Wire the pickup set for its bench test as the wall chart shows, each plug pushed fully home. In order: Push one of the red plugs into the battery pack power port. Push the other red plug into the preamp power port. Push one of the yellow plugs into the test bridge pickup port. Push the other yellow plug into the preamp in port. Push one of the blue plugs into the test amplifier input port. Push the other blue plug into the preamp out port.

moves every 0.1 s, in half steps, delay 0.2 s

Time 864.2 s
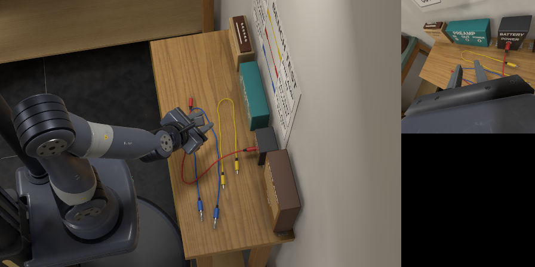C566 R493855419546564561570515431030e425747364

R475522533495462496500
R478530534497464495500
R480538533498464492500
R485544530498462492500
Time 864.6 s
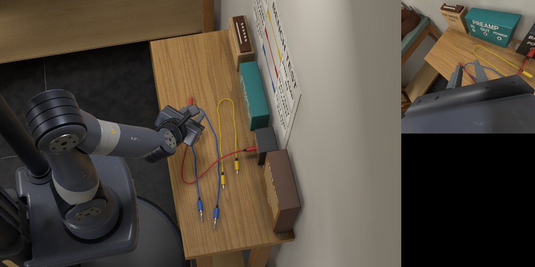C566 R487859426530565570588510453030e433748368

R488548528499462494500
R491548524499464494500
R491542517499468494500
R495532512500476496500
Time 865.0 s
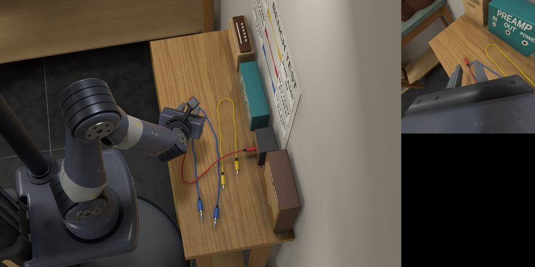C566 R484868433514565575598504479030e449753376

R499520505501486497500
R498512501500492500500
R499504498500498500500
hold
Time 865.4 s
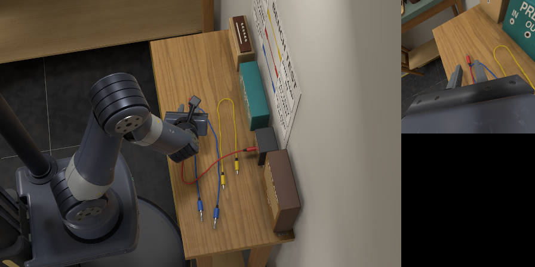C566 R483874435503565576600501495030e457756379

R499502498
R499504503
R501510518
R501516534
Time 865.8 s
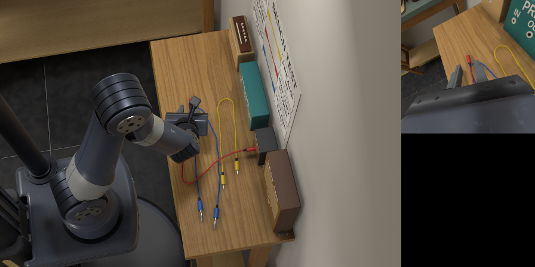C566 R483874435503565576600501495030e457757379

R500524539
R500530535501500502500
R500530523
R498528513
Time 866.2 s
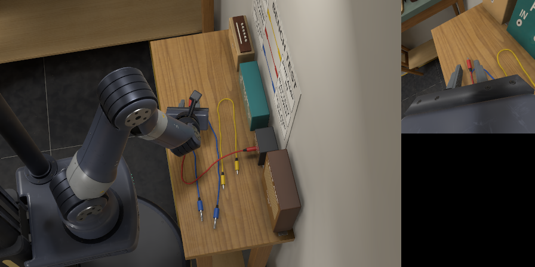C566 R483878442503565576600501495030e461760386

R499524505
R498518501
R499510498
R499504498
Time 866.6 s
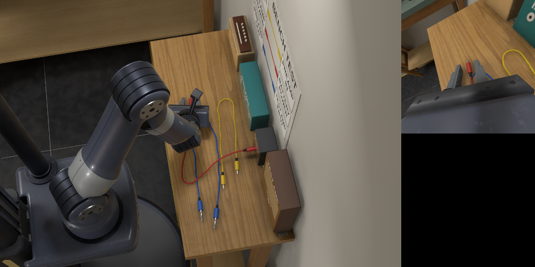C566 R483883445503565576600502495030e465764390

hold
R499502498500500500470
hold
hold
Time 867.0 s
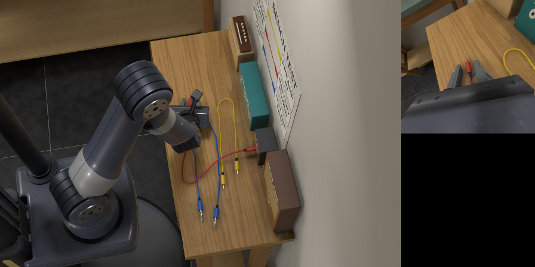C566 R483884445503564576600502495028e466764390

R499502498
hold
hold
hold
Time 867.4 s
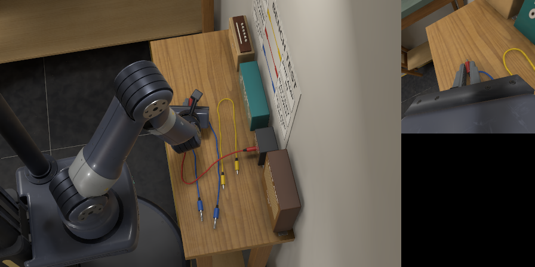C566 R483884445503564576600502495011e466764390

hold
R499492498501500497500
R499480498502500496500
R502466496501504495500
R506456494500508496500
R509454492495514499500
R513460487489520502500
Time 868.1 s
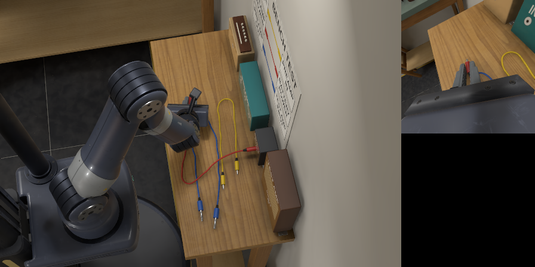C566 R484878445506564577600499493011e459759386

R520470486485526506500
R523484484483532507500
R525496483483534507500
R524500481485534506500
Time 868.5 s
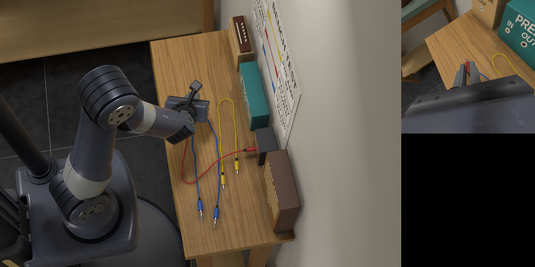C566 R487870442516571569597501477011e447753381

R524502481489534504500
R524502481489534502500
R524502481491536501500
R524502481495536499500
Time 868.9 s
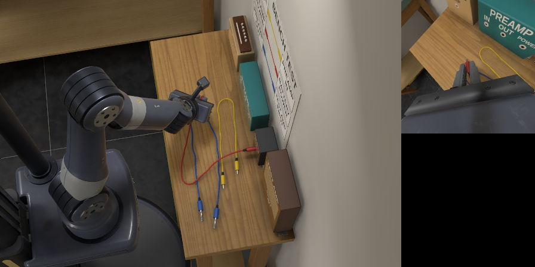C566 R492870438529578555588501453011e442752380

R524504481496536498500
R522504482498536497500
R524506481500536496500
R524506481500536493500
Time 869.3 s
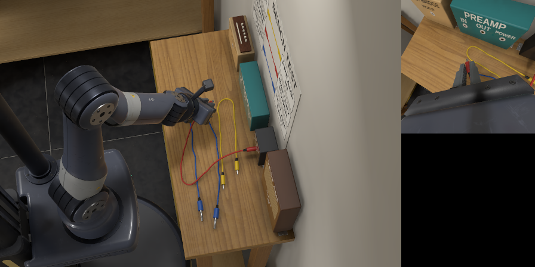C566 R498870435542580542572498431011e440751381

R524506481504534491500
R522504482506534490500
R527506482507536489500
R529508483509534488500
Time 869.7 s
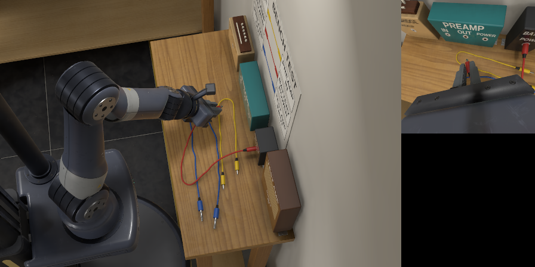C566 R503870431556578529551495414011e441752384

R531512486511532487500
R532514491511530487500
R529514494509524488500
R526514496508518490500
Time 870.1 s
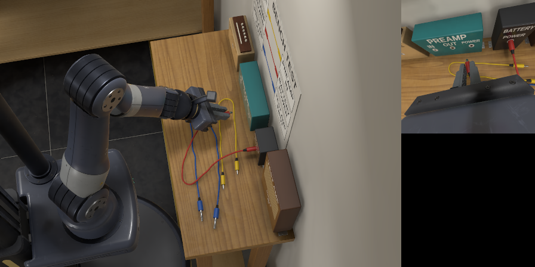C566 R510872428569570518528497404011e446756391

R517512497506510494500
R511508498
R504504500500502500500
hold
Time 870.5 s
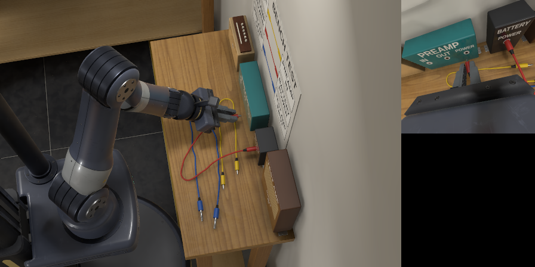C566 R515874427575565513517500401011e450759396

R499502498
hold
hold
hold
R505502497
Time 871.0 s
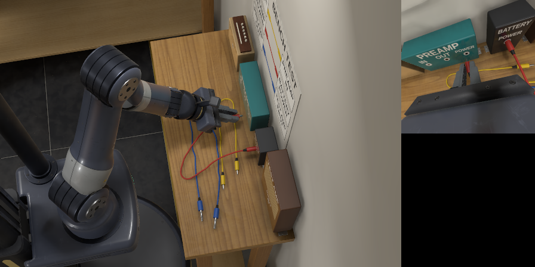C566 R515875428575565512516500401011e450759396

R511502496501500497500
R514502496
R513502499501502497500
R510502501
R507502500
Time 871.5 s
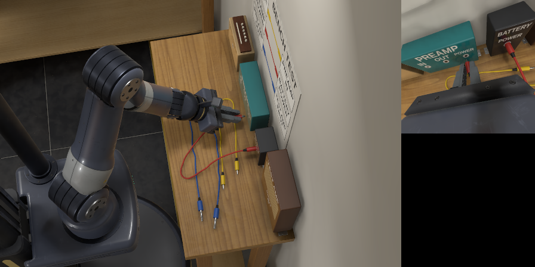C566 R517875427576564512516500401011e452760396

R508500498
R509500499
R513500499
R519500500
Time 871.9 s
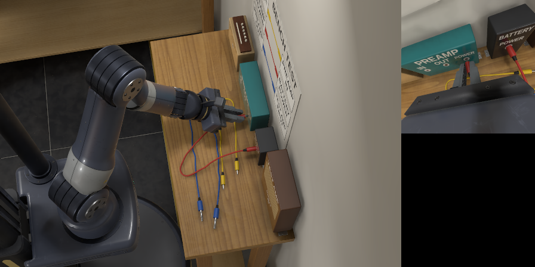C566 R519875428576564512516500401011e452760396

R524500502
R527502503
R524502502
R516500500
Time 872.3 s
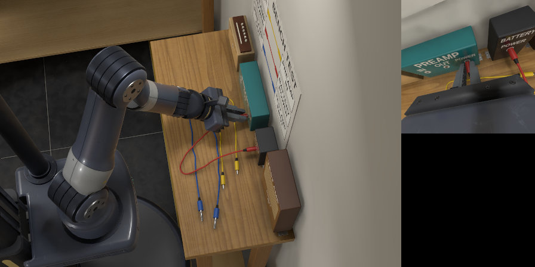C566 R521875428575565512516500401011e454761396

R509500499
R501500497
R498500497
R498500497
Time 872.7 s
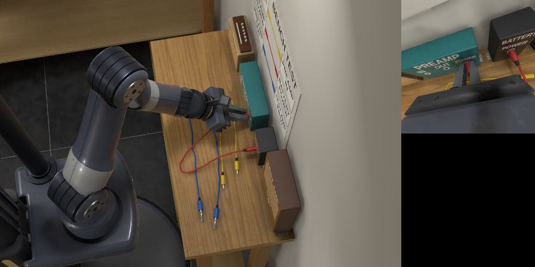C566 R521875428575565512516500401011e453761396

hold
hold
R500500496500500500519
R501500497
hold
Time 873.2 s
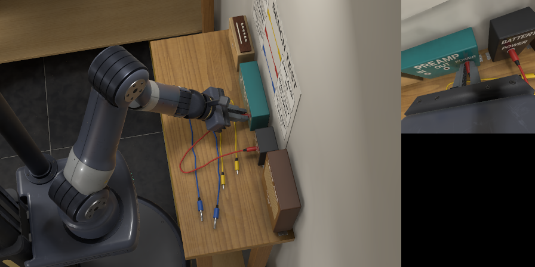C566 R521875428576564512516500401011e453761396

hold
R499502498
hold
hold
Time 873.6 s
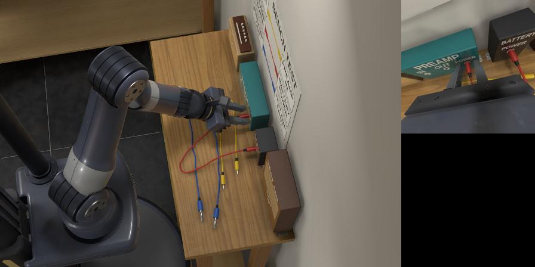C566 R521875428576564512516500401030e453761396

R494498497500500500494
R483490499
R456474516
R433466535
R426484560
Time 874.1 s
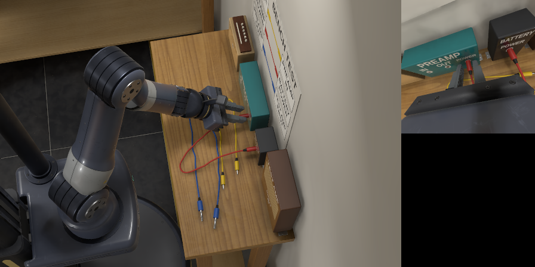C566 R517872430576564512516500401024e449758395

R436508573499500503500
R461528565
R487532540501498502500
R499524517
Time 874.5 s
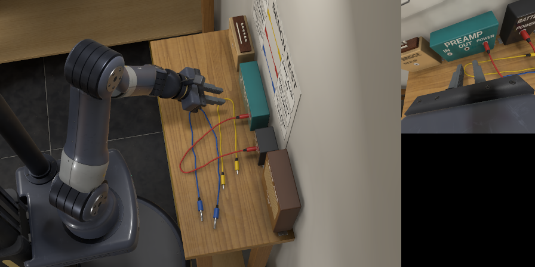C566 R504871444575565512516499401024e442759402

R500510504
hold
hold
hold
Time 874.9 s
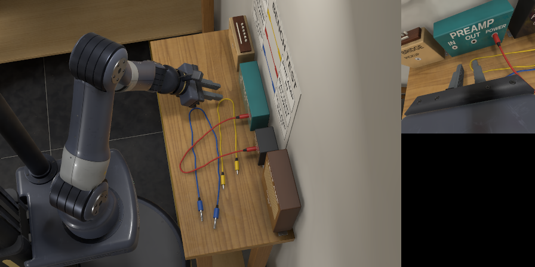C566 R504874446575565513517500401024e443761405

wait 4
R511510498
R521518499
R522524501
R517526501
R512528500
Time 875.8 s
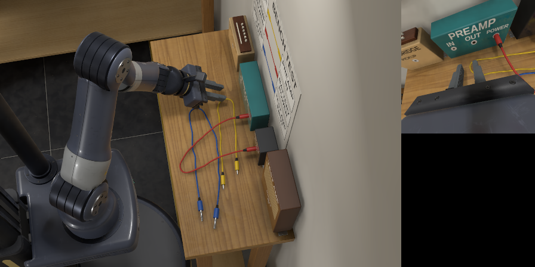C566 R508877446575565512516500401024e446764408

R507528500
R504524500
R501518497
R501510497
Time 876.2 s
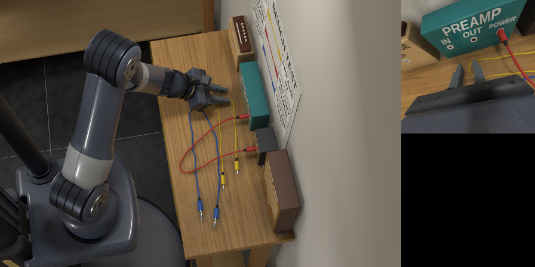C566 R510883447575565512516500401024e449767412

R499506498
hold
hold
R501500497498500501476
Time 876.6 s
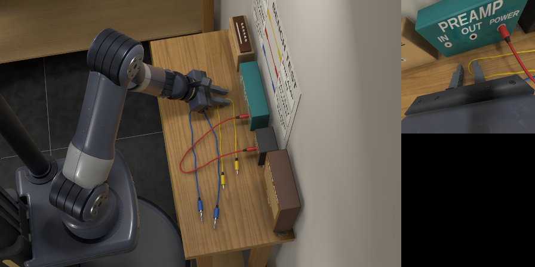C566 R510884447575565512516500401024e450768413

hold
hold
R499502498
hold
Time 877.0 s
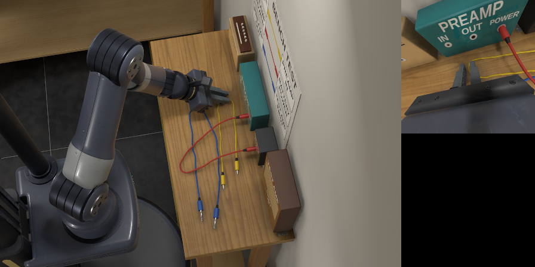C566 R510884447575565512516499401004e450768412

hold
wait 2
R498496508
R495492524
R491492545
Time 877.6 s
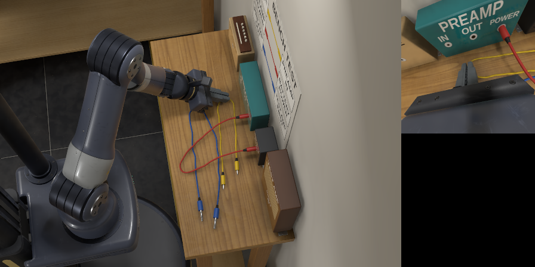C566 R510884447575565512516499401003e450768412

R486496564
R485498576
R481498581
R477498579
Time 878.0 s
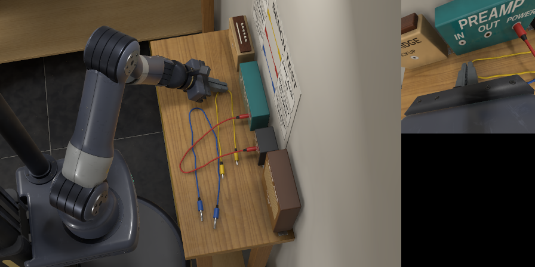C566 R508883459575565512516499401003e446771417

R471500577503500501500
R468500575
R461502572
R454502567
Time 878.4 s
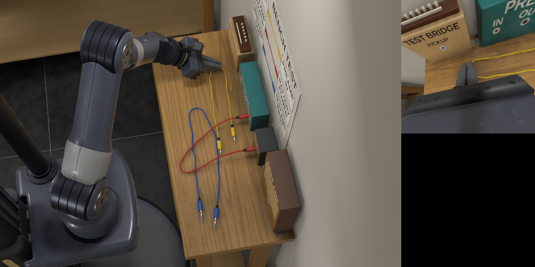C566 R503882477575565512516500401003e442776425

R449504560
R454504548
R460506538
R472508523
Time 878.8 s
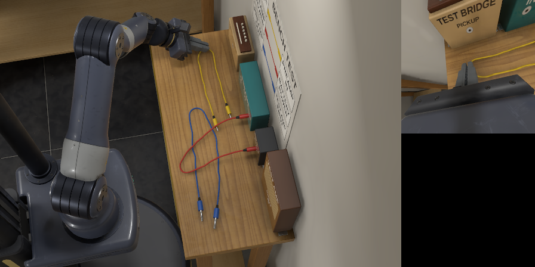C566 R493883491575565512516500401003e436781431

R484508512500500500520
R492506502
R497504499
hold
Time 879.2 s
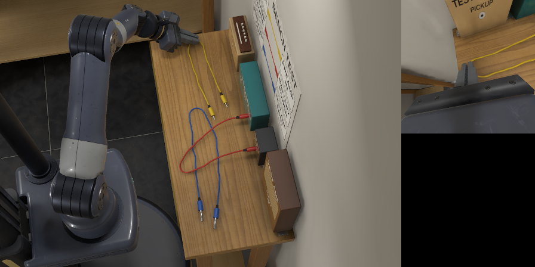C566 R488884496575565512516500401012e434783434

hold
hold
R500490500500500500508
R501480497
R502468492500502500500
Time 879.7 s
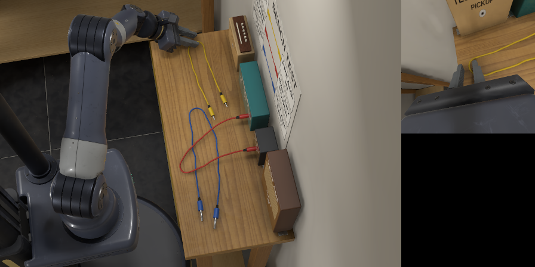C566 R488884496575565512516500401023e434783433

R504460486500508500500
R508456479500518500500
R511462471500526500500
R513472462502532499500
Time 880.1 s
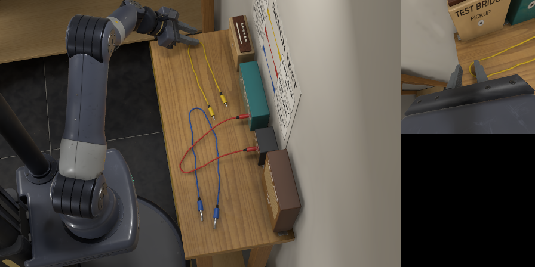C566 R488876495575565509512500401031e433779430

R516482456502534499500
R517492455499534498500
R517496455499536498500
R517498455500536500500
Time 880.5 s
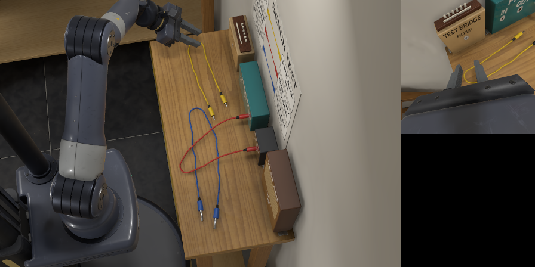C566 R492871487576565491489500401031e435778429

R516496453500536500500
R516496453500536500500
R517496455500536500500
R519498454499536498500
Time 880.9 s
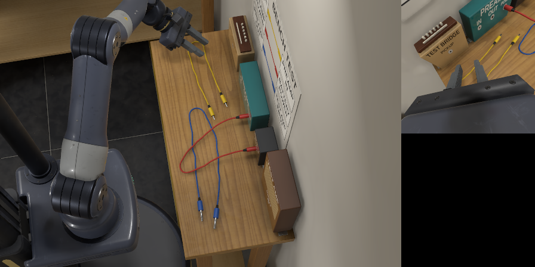C566 R495870477571564471462500407031e438780430

R516498453499534498500
R516500453500534500500
R517504455500536500500
R517512455500536500500
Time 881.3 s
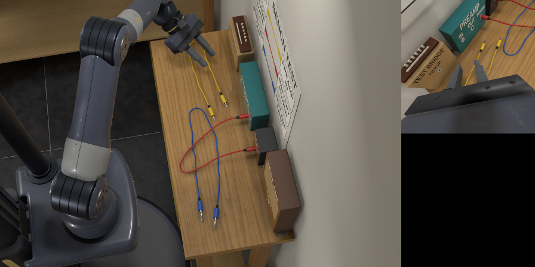C566 R499869467561564453439500421031e443782430

R514516461500534500500
R511516468499534498500
R510518473499532498500
R505516481500524500500
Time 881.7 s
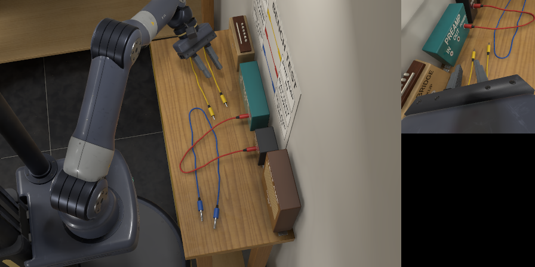C566 R502871459547564439420500439031e449786431

R504510486500516500500
hold
R501502497
hold
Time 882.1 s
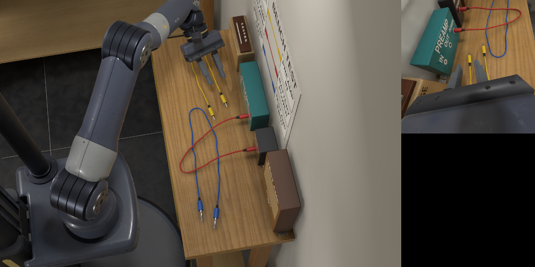C566 R503874455536563431412500453031e453789432

hold
R508510482501506502500
R516518465501512502500
R521526460501516502500
R516530468501514502500
